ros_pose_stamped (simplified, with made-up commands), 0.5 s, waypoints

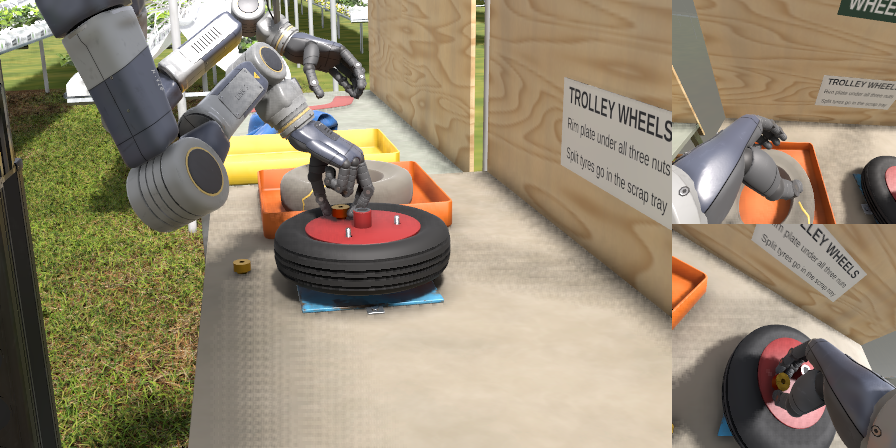R 419 -21 107, 0 1 -100, 96 -28 0, 23, tips 13 28 124, 24 65 125, 6 66 125, -10 41 57, -22 41 51. L 460 312 241, 23 -64 -73, -96 -27 -6, 65, tips 15 -7 124, 21 -87 125, 4 -87 126, -13 -87 122, -28 -89 109. Base. Camera 291 -1253 457, 9 95 -29, 99 -11 -3
right_pose: {position: {x: 0.4194, y: -0.0213, z: 0.1070}, orientation: {x: -0.802, y: -0.598, z: -0.004, w: 0.002}}
right_gripper: {position: 0.0228}
right_thumb: {thumb_x: 0.0127, thumb_y: 0.0277, thumb_z: 0.1240}
right_index: {index_x: 0.0240, index_y: 0.0654, index_z: 0.1254}
right_middle: {middle_x: 0.0062, middle_y: 0.0656, middle_z: 0.1250}
right_ring: {ring_x: -0.0098, ring_y: 0.0410, ring_z: 0.0568}
right_little: {little_x: -0.0221, little_y: 0.0410, little_z: 0.0513}
left_pose: {position: {x: 0.4605, y: 0.3119, z: 0.2410}, orientation: {x: 0.735, y: -0.571, z: 0.309, w: 0.198}}
left_gripper: {position: 0.0650}
left_thumb: {thumb_x: 0.0150, thumb_y: -0.0069, thumb_z: 0.1244}
left_index: {index_x: 0.0207, index_y: -0.0868, index_z: 0.1254}
left_middle: {middle_x: 0.0038, middle_y: -0.0869, middle_z: 0.1258}
left_ring: {ring_x: -0.0128, ring_y: -0.0870, ring_z: 0.1221}
left_little: {little_x: -0.0278, little_y: -0.0888, little_z: 0.1090}
base: {forward: 0.0000, left: 0.0000, turn_left: 0.000}

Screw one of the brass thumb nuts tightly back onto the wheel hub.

right_pose: {position: {x: 0.4190, y: -0.0234, z: 0.1075}, orientation: {x: -0.468, y: -0.884, z: 0.002, w: 0.001}}
right_gripper: {position: 0.0365}
right_thumb: {thumb_x: 0.0146, thumb_y: 0.0213, thumb_z: 0.1239}
right_index: {index_x: 0.0241, index_y: 0.0723, index_z: 0.1254}
right_middle: {middle_x: 0.0062, middle_y: 0.0721, middle_z: 0.1250}
right_ring: {ring_x: -0.0098, ring_y: 0.0397, ring_z: 0.0604}
right_little: {little_x: -0.0211, little_y: 0.0398, little_z: 0.0568}
left_pose: {position: {x: 0.4597, y: 0.3109, z: 0.2414}, orientation: {x: 0.735, y: -0.571, z: 0.309, w: 0.197}}
left_gripper: {position: 0.0648}
left_thumb: {thumb_x: 0.0151, thumb_y: -0.0066, thumb_z: 0.1244}
left_index: {index_x: 0.0206, index_y: -0.0875, index_z: 0.1254}
left_middle: {middle_x: 0.0037, middle_y: -0.0875, middle_z: 0.1258}
left_ring: {ring_x: -0.0128, ring_y: -0.0868, ring_z: 0.1221}
base: {forward: 0.0000, left: 0.0001, turn_left: 0.000}
